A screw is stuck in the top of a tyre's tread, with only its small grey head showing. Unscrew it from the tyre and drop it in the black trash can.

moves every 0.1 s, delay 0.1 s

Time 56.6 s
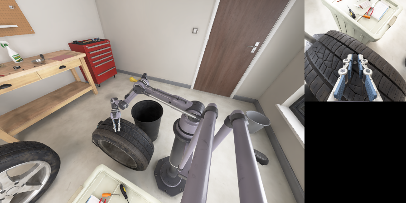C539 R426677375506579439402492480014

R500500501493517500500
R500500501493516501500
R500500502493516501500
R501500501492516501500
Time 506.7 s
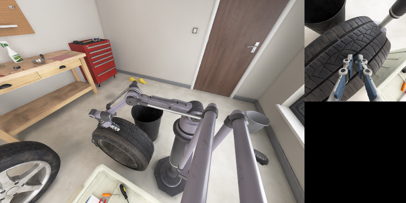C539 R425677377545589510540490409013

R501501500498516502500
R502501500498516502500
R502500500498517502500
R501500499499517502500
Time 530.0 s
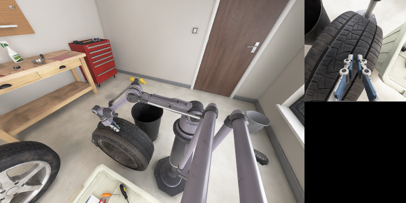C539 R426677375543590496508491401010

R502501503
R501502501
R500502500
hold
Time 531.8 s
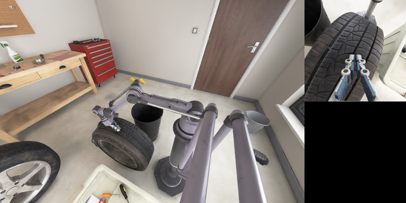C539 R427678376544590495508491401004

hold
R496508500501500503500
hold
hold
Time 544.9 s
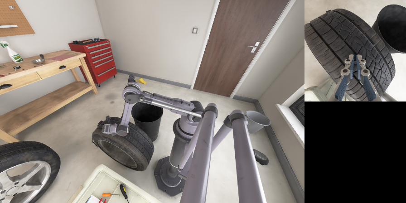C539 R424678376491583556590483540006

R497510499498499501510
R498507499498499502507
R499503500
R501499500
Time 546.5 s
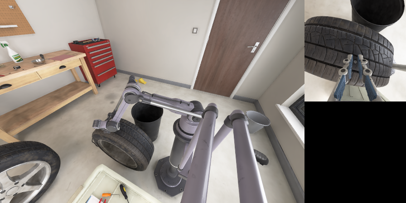C539 R424676376519586546598488482013

R501500501499519501500
R501500501499519501500
R501500500498518501500
R501501500498518501500
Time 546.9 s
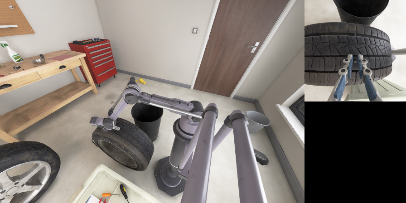C539 R425676377530588538589489455013

R501501501498518501500
R501500500498518501500
R501500500499518501500
R501500500499518501500
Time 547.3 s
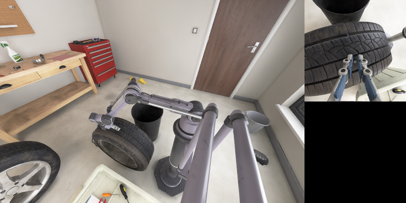C539 R425676377538589525573488433013

R501500500498518501500
R501501500498519501500
R501500500498519501500
R501500500498518501500
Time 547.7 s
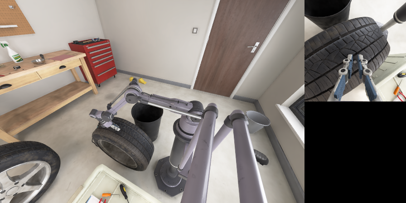C539 R426676377542590512551488415013

R501500501499518500500
R501500500499518500500
R501501500498518501500
R501501499498519501500
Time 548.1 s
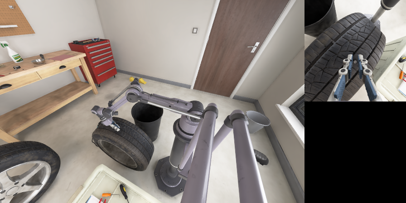C539 R426676377543590498526486404013

R501500499498519501500
R501500500498518501500
R501500499499518501500
R501500499499518501500
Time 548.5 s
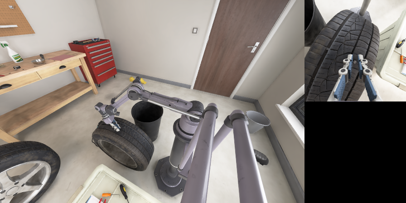C539 R427676376540591486501484401013

R500500499498518501500
R500500500498519500500
R501500499498519500500
R501500499498518501500
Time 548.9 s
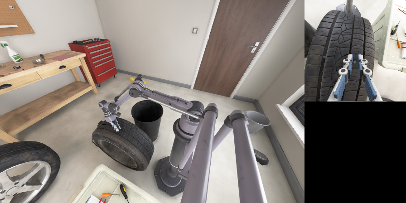C539 R427676376532591472470482406013

R501500500498518501500
R500500499499518501500
R500500499499518501500
R500500499498518501500
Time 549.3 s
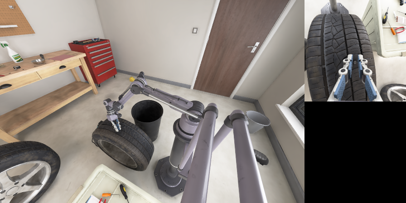C539 R427676376523590463448479417013

R500500499498519500500
R500500499498519500500
R500500499498518501500
R500500499498518501500
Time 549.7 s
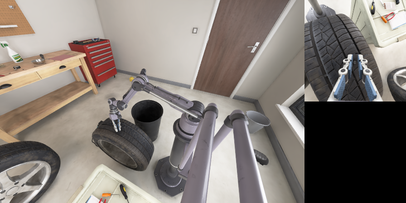C539 R427676375509589456425477438013

R500500499498518501497
R500501499499518501500
R500501499499517500500
R500501500499511500500
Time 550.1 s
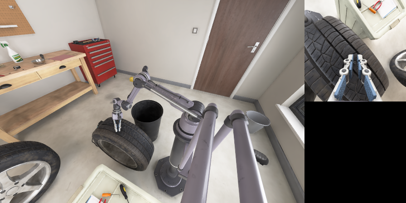C539 R427676375495588453411474462010

hold
R500501500
hold
hold
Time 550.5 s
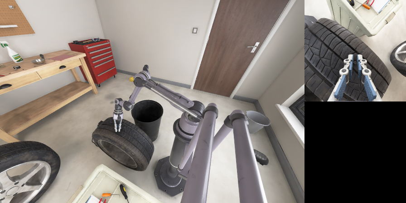C539 R427677375490588453408474471010

hold
R500500501500501500500
R500500501500502500500
hold
R500501500
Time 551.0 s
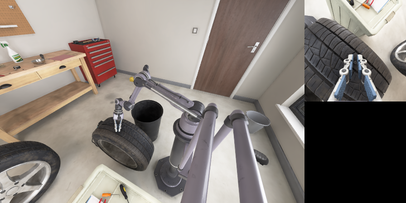C539 R427677375490588453407474472010

hold
hold
hold
R499502500
R499505501
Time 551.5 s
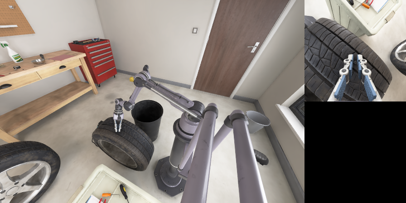C539 R427677375490588453407474472010

R499507501
R500508501500500500500
hold
R499509501
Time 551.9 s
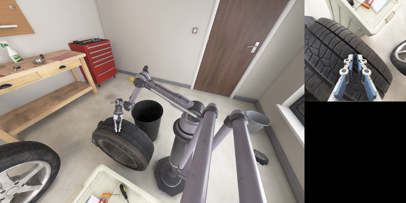C539 R427678375490587452407474472010

hold
hold
hold
R499510501501500501490
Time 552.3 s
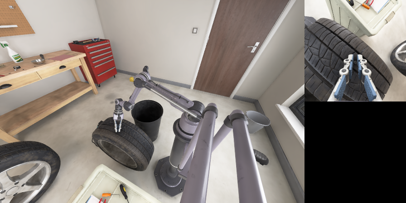C539 R427678375490587452407474472010

hold
hold
R499511501
hold
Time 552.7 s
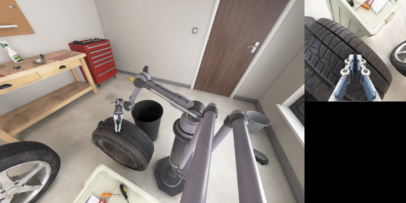C539 R427678375490587451408473472006

hold
R499511501502501499500
hold
hold
R500511502502492499500
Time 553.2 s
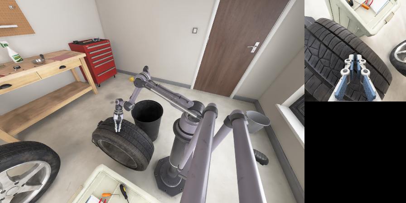C539 R427678375489587451408473473006

R501511503503485499500
R501511503504482499500
R501511504504481499500
R501511504504481498500
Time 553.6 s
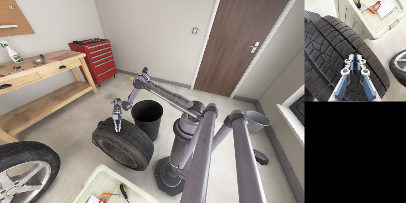C539 R427678375498587451414473456006

R500511504504483499500
R500511504504490499500
hold
R500511503503499500500
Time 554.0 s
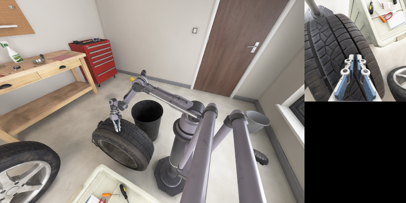C539 R427678376510588454426475437006

hold
hold
R500511504503492500500
R500511504504485500500
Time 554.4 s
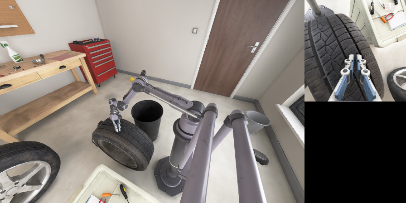C539 R427678376510588454427476436006

R500511504504482499500
R499511505504481500500
R499511505504481500500
R499511505505481501500
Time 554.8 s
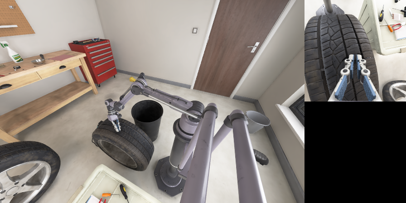C539 R427678376521589459442477422006

R498511505504481501500
R498511505504483501500
R498511505503490501500
hold
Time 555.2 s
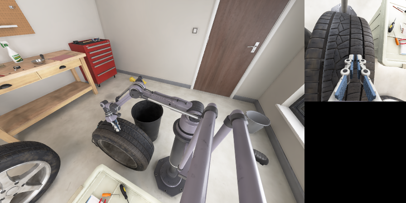C539 R427678376533589469469480407006

R498511504503499502500
hold
hold
R499507503502500502510
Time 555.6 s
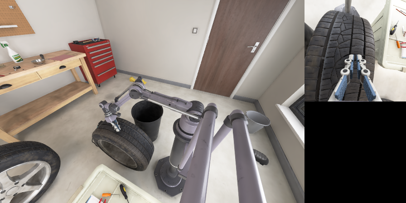C539 R427678376534589471472480406006

R499503501502500502507
R499501500
R499498498501501501500
R500497498500508501500
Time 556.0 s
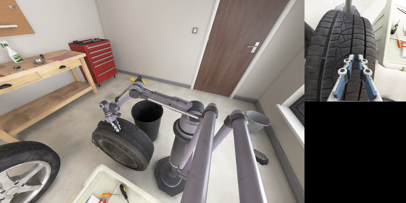C539 R427678376533590472472481406013

R500497499499514500500
R501498500499517500500
R501499499499517501500
R500500499499517501500
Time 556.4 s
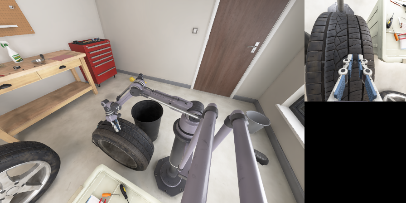C539 R427677376527590466456480412014

R500500500498517500500
R500500500498517500500
R501500499499517501497
R501500499499517501500
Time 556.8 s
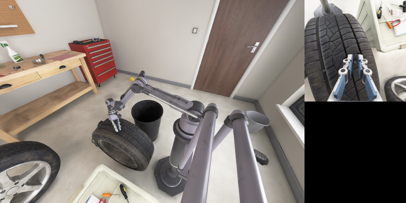C539 R427677376517589458435478427014

R500500499498516500500
R500501500499510500500
R500502501
hold
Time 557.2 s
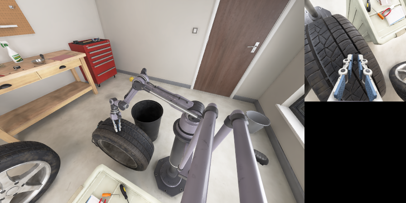C539 R427677375506589455421477444013

hold
hold
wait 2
R500500500500493500500
R500500500501486500500
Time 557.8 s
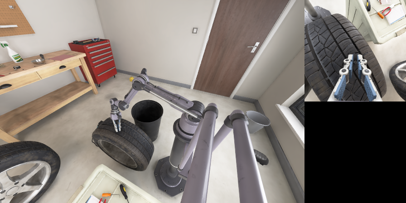C539 R427677375506589455421477444010

R500500501502484499500
R500499501502484499500
R500499500501484500500
R500500501501485500500
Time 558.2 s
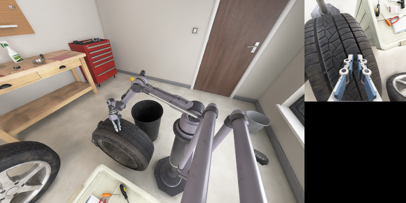C539 R427677376517590459435479427011

R500500501501485499500
R499500500501485499500
R499500500501491500500
R500500501501497500500
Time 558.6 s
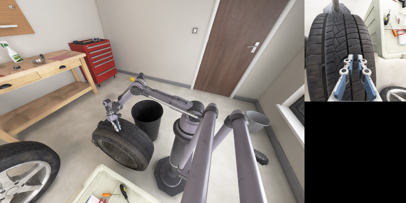C539 R427677376525590464452480415011

hold
hold
R500503500
R500506500
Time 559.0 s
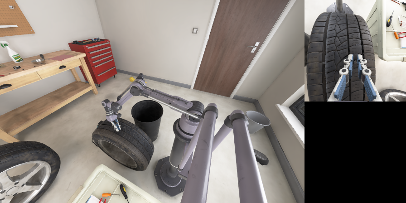C539 R427677376527590467457481412011

R500507500
R500509500
hold
hold
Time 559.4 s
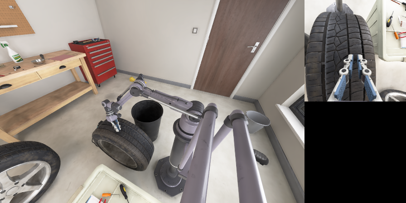C539 R427678376528590466457480412011

R500510500
R500511500500500501489
hold
hold
hold
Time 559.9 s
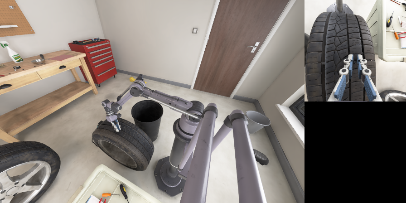C539 R427678376528590466457480412009

hold
hold
hold
hold
R499511503502493500500
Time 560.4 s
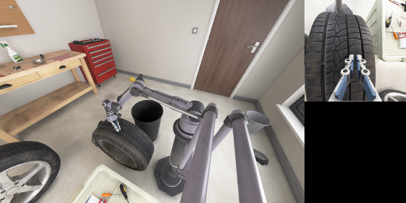C539 R427678376527590465457479412006

R499511504503485500500
R499511505503482501500
R499511505503481501500
R498510505504481501500
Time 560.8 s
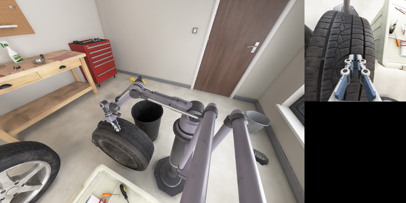C539 R427678376534590471473480406006

R498510505504483501500
R498510504503490501500
R499510504502496502500
R499510504502499502500
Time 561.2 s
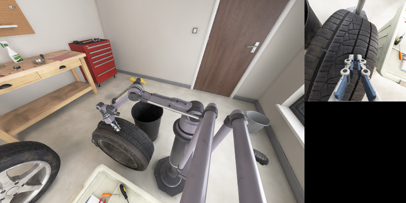C539 R426678377540590481495481402007

hold
R499510504502500501510
R499507502502500502506
R499503499
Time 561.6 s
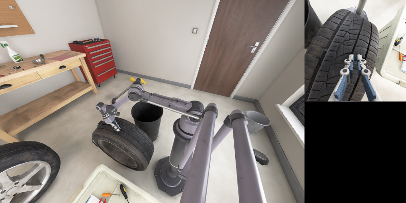C539 R426678377540590481496481402012

R499499497
R499497498501501501500
R500497499500508500500
R501497499499515500500
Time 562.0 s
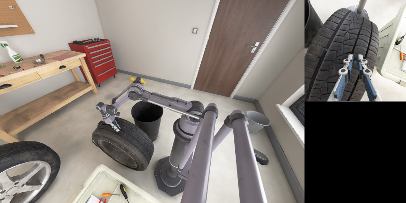C539 R426677377538591482496483402013

R502498500499518501500
R502499500499519501503
R501500499499519500500
R501501499499517500497
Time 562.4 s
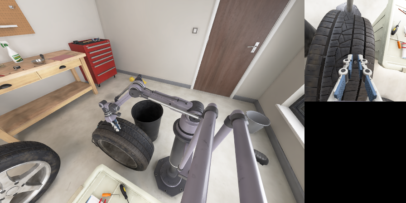C539 R427676376532591472471481406013

R501502500499510500500
R500502500
hold
R500500500500500500500
